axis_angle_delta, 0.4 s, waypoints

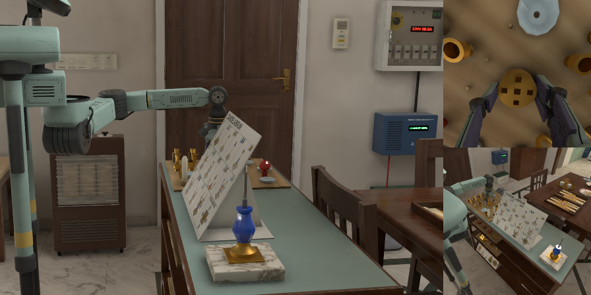R 741 266 42, 0 0 -100, -51 86 0, 57. Base. Camera 205 -1595 515, 28 94 -21, 96 -28 2

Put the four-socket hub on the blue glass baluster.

position: -6.6 -6.8 10.4; rotation: -0.01 -0.06 -1.00 3.2; gripper: 4.8
base: 0.0 0.0 0.0
